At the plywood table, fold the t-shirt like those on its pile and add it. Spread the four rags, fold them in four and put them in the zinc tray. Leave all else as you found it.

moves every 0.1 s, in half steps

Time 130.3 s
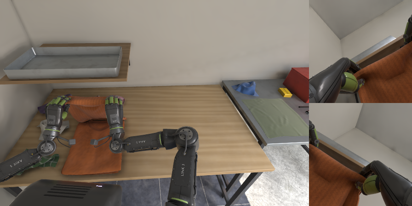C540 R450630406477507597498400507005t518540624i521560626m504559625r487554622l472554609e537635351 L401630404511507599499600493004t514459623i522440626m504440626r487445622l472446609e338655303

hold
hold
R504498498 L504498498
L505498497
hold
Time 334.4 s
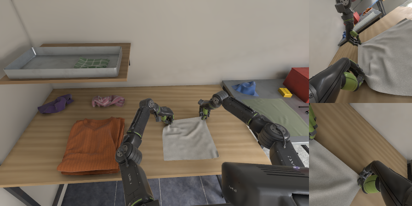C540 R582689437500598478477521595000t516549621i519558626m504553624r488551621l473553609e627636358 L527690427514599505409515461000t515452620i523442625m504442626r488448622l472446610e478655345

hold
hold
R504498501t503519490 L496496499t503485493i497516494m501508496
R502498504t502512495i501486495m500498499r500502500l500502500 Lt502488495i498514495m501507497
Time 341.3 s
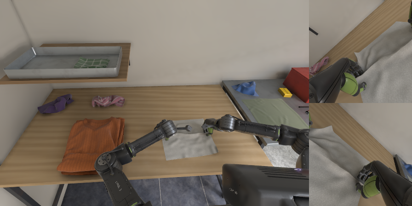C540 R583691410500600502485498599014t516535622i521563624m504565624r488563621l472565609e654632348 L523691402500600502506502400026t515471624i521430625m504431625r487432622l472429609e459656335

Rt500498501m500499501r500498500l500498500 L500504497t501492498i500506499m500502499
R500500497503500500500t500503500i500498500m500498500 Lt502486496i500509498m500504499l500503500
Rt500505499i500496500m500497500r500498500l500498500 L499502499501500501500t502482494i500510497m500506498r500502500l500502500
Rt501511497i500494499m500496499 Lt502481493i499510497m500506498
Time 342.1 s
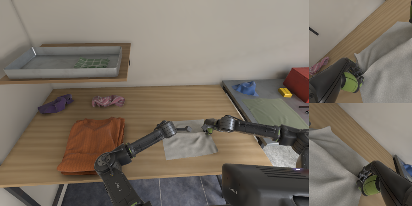C540 R583691410500600503485497599000t517543621i521558624m504560624r488558621l472560609e654632348 L523692402500600504506504400000t516454619i520440623m504439623r487439622l472437609e459657335

Rt501513495r500498500l500498500 Lt502485493i500512497r500502500l500502500
R501500499503500500500t501511495r500498500l500498500 Lm500505499
Rt500510496i499492498r500498500 L500500497r500502500l500502500
R500500497500500500500t501514494i499489496m501495498l500498500 Lt502483492i499513496m500506499l500502500
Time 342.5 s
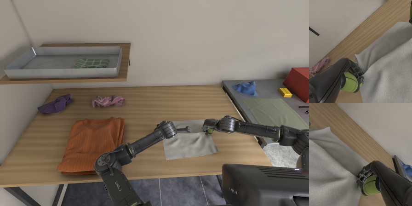C540 R583691410500600505485495599000t517544621i521558624m504558624r488556621l472558609e655633347 L523692401500600504506504400000t516454620i521440624m504440624r487441622l472439609e459657335

Lr500502500
Ri499489496r500499500 Lt502482492i500514495l500502500
Rt501517492i499487495m500494498 Lm500506498r500502500
Rt502519491i499486495m500493498 Lt502481491i500515495
Rt502520491r500499500 Lt502480490l500501500
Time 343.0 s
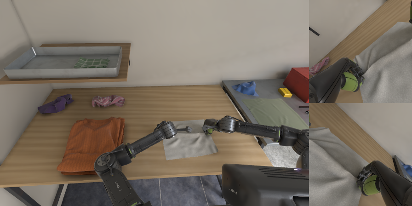C540 R583691409499600505485495599000t517544622i520558625m504558624r488554621l472556609e655633347 L523692401500600505506505400000t517454621i522440625m504441625r487444622l472442609e459657335

Rt502521490i500485494m501493497l500499500 Lm501507497r500501500l500501500
Ri500484494m501492497r500498500 Li498516494l500501500
Rt502521489l500498500 Lr500501500l500501500
R500500500
Rt501522489m500492497
hold
Rm500492497 L499500499
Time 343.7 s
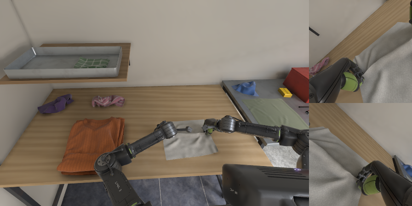C540 R583691410499600505485495599000t517543622i522557625m504557625r488552621l472554609e655633347 L523692401500600505506505400000t516454621i520440625m505442624r487445622l472443609e459657335

R501490499i498483494r500499500 L499492499e499490501
R501478499 L500480500501500501500
R500462500501500501500t502523489i499483493m500492497l500499500 L499464501
R499452499503500500500r500499500e500476497 L500452500503500500500
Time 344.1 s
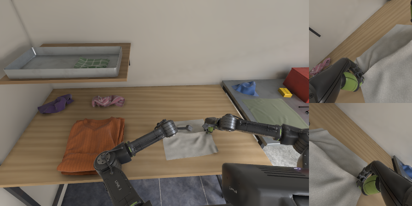C540 R583687410499600505485495599000t517543622i520557626m504556625r488551621l472554609e655631347 L523688402500600505506505400000t516454621i520440625m505442624r487445622l472443609e459654335

R500448500503500500500t502524488m501492496e501472496 L500446503503502500500
R499448501503500500500t502525488i499483493m501491496l501499500e501476496 L500448506503502500500
R500448503503500500500e501478496 L499450507503502500500
R500450506503500500500 L499450507503504500500
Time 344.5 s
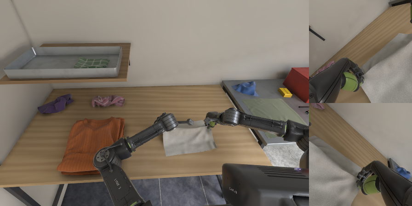C540 R583677410499600507485493599000t518543623i522557626m504556625r488551621l473553609e655625346 L523677403500600507505507400000t516454621i520440625m505442624r487445622l472443609e459649337

R499448507503498500500i498482492r500499500 L499448510503504500500
R499452507503498500500l500499500 L499452513503504500500
R499452510 L499452516503504500500
R499452513503498503500 L498452514503504500500
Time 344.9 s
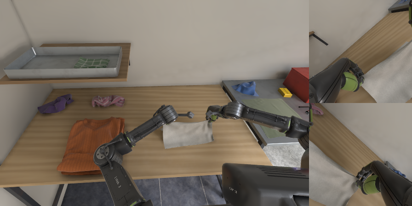C540 R583666412499600509484491598000t518543623i524557626m504556625r488550621l473552609e654622346 L523667406500600509501509400000t516454621i520440625m505442624r487445622l472443609e460645338

R499452513504498501500 L498452517504504501500
R499452513504500501500 L498452517504506501500
R498454514504500501500e489478501 L498454520506506500500
R499458516504500501500 L497458521
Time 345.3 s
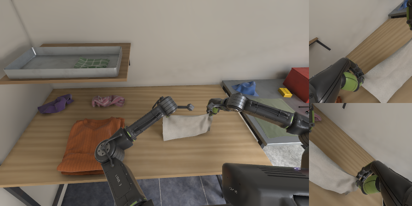C540 R582657416498599511484488598000t518543623i524557626m504556626r488550621l473551609e653618346 L523658411500599512497512401000t516454621i520440625m505442624r487445622l472443609e462640340

R499464516506500500500 L498464517504502498500
R499476513 L499474513506502500500
R499486504 L499486507503502500500
R499494499
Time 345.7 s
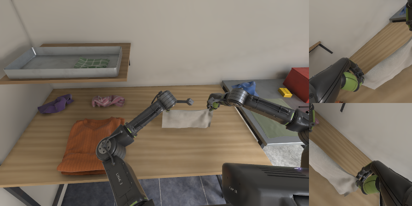C540 R582651419498599514484486598000t518543623i524557626m504556626r488550621l473551609e652616346 L522652414501599514496514401000t516454621i520440625m505442624r487445622l472443609e464638341

hold
hold
hold
hold
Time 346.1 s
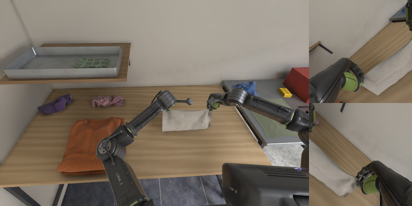C540 R582651419498599514484486598000t518543623i524557626m504556626r488550621l473551609e652616346 L522652414501599514496514401000t516454621i520440625m505442624r487445622l472443609e464638341

hold
L499498499
hold
hold
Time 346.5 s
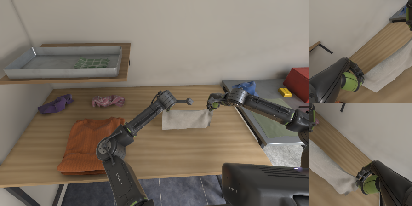C540 R582651419498599514484486598000t518543623i524557626m504556626r488550621l473551609e652616346 L522652414501599514496514401000t516454621i520440625m505442624r487445622l472443609e463638340

hold
hold
hold
L500498497
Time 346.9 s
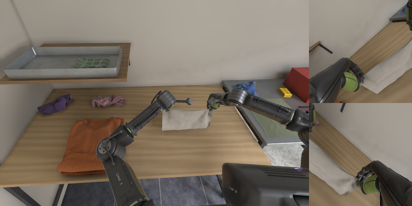C540 R582651419498599514484486598000t518543623i524557626m504556626r488550621l473551609e652616346 L522652414501599514496514401000t516454621i520440625m505442624r487445622l472443609e463638340

hold
hold
hold
hold
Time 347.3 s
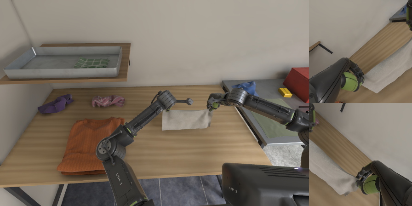C540 R582651419498599514484486598000t518543623i524557626m504556626r488550621l473551609e652616346 L522652414501599514496514401000t516454621i520440625m505442624r487445622l472443609e463638340

hold
R501508496501498501500 L501508496501502501500e494500498
R501518490504498501500 L501520490504502501500
R502528480506498500500 L502528480506502500500
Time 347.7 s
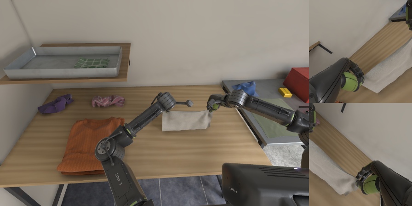C540 R582653418497599515483485597000t518543623i524557626m504556626r488550621l473551609e653617345 L522655413501599515495515401000t516454621i520440625m505442624r487445622l472443609e462639340

R502532470507498501500 L501532469507502498500
R502530459509496502500 L502530459508504500500
R503522452509498502500 L503524454508504500500
R503520452509498502500 L503520452508502500500
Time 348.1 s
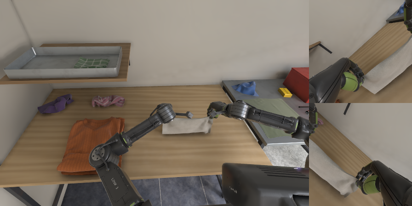C540 R583660410496598521481479596000t518543623i524557626m504556626r488550621l473551609e659621343 L523661406502598521493521403000t516454621i519440625m505442624r487445622l472443609e456644335

R503524454507498501500e525510484 L504522453508502500500
R503528457507498501500e520508486 L503528457508502500500
R502528459509496502500 L502532459507502498500
R503532460509496502500 L502532459508504500500
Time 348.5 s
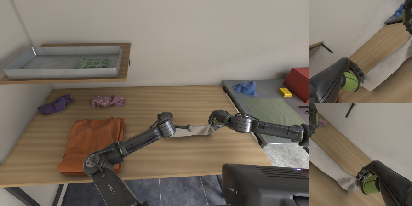C540 R583666402494596527480472594000t518543623i524557626m504556626r488550621l473551609e664624339 L523667397503596527492528404000t516454621i519440625m505442624r487445622l472443609e451649331

R503536460509496502500 L502534462508504500500
R502536462509496502500 L502536464508504500500e483520477
R502534462509496502500 L503536463508504500500e482520476
R503534463509498502500 L502536462510504498500e483522474
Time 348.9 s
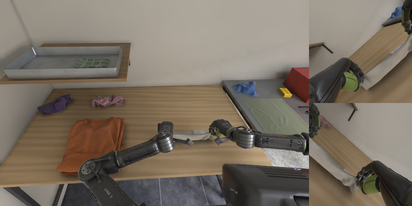C540 R584674394492594533478466591000t518543623i524557626m504556626r488550621l473551609e668629337 L524675390504594534489534407000t516454621i519440625m505442624r487445622l472443609e447654325

R503536463510496504500 L502538462511504499500
R502538464510496504500 L501538463511504499500
R502536464511496502500 L502536464511504499500
R503536463513496503500 L502536464513504498500
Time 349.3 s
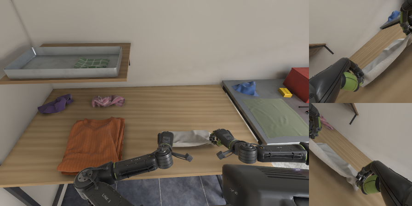C540 R584682387489591540476458588000t518543623i524557626m504556626r488550621l473551609e671637335 L524683382506591542487542410000t516454621i519440625m505442624r487445622l472443609e444660319

R503534463512496505500 L502536464513504498500
R501528469510498504500e511526491 L501530469510502498500
R501520477509498502500e502518494 L501520477507502498500
L499508489506502500500
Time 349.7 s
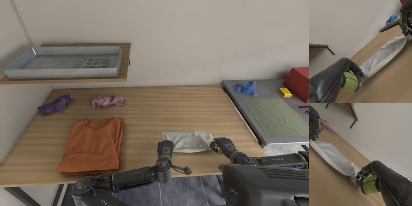C540 R585688381486587547475451583000t518544623i524557626m504556626r488550621l473551609e673643332 L525689376508587549486549414000t516454621i519440625m505442624r487445622l472443609e442665313

R501502496 L500502494
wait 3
R499498499
hold
L500498500
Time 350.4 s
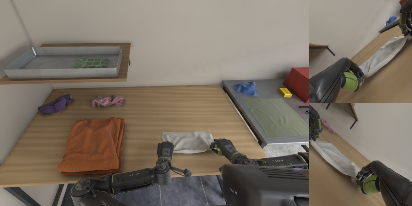C540 R585689380486587548475450583000t518544623i524557626m504556626r488550621l473551609e673643332 L524690376508587549486550415000t516454621i519440625m505442624r487445622l472443609e442666313

hold
hold
L501498499
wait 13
R500498497i496482493 L500498497t502482491
R501498496t499515493i496488495m500494497r500503500l499503500 Lt502483492i501515495m500506498
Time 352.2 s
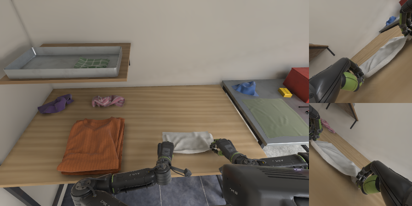C540 R585689380486587548475450583000t518544623i522557626m504556625r488550621l473552609e673643332 L525690376508587549486550415000t516454621i520440625m505442624r487445622l472443609e442666313

R500496494t498500500i498496498m500499499r500507500l499508500 L500496494t501489495i501512496m500504498r500499500l500499500
R501496493t498490502i499503499m500505500r500507500l500509500 L501494493t499503501i501504499m499500500r500495500l500495500
R501494493499500499500t498488502i500504500m501506500r500508500 L501494493497500500500t498512503i500499500m499497501r500493500l500493500
R501494493t498488501i500506500m500506500r500507500l500506500 L500494494t498517503i500496500m500494501r500492500l500492500
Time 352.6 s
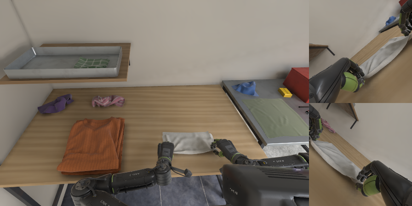C540 R585688379486587547475451583012t515534624i521560625m504561625r488559621l472561609e673643332 L525689375508587548486549414006t515461623i521440625m504440625r487439622l472437609e442665313

R500492494497500500500i500505500m500505500r500507500l500507500 L500492494497500500500t499515502i500494500
R501492496496500499500t500495500i500505500m500504500r500506500l500507500 L500492494496500502500t500508500i500495500m500496500r500496500l500496500
R501490496t500496500i500504500m500504500r500505500l500505500 L500492494496500502500t500504500i500496500m500496500r500496500l500496500
R501492496496500499500t500495500i500505500m500505500r500506500l500505500 L500492494496500502500t500504500i500495500m500495500r500495500l500495500
